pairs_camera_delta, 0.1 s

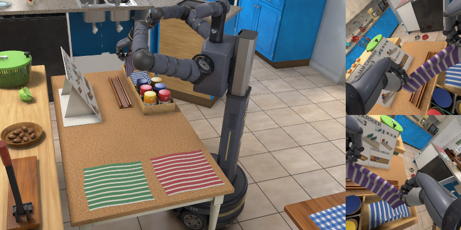R -202 -404 2130, -8 89 45, -97 -17 16, 0, tips 15 43 123, 21 55 125, 4 53 124, -12 50 122, -27 51 109. L -254 -313 1980, -3 81 59, 93 23 -27, 0, tips 16 -46 121, 21 -58 125, 4 -55 124, -13 -51 122, -28 -53 109. Base. Camera 1035, 5 -85 -52

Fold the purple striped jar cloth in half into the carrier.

R: position x=+0 y=-1 z=+3 rotation rx=+0.0 ry=-0.6 rz=-0.4 thumb thumb_x=+2 thumb_y=+12 thumb_z=-5 index index_x=-1 index_y=-9 index_z=-4 middle middle_x=+0 middle_y=-2 middle_z=-1 ring ring_x=+0 ring_y=+0 ring_z=+0 little little_x=+0 little_y=+0 little_z=+0 | L: position x=+3 y=-1 z=+3 rotation rx=+0.0 ry=-0.6 rz=-0.4 thumb thumb_x=+1 thumb_y=-7 thumb_z=-3 index index_x=+0 index_y=+8 index_z=-3 middle middle_x=+0 middle_y=+2 middle_z=-1 ring ring_x=+0 ring_y=+0 ring_z=+0 little little_x=+0 little_y=+0 little_z=+0 | base forward=+0 left=+0 turn_left=+0.0
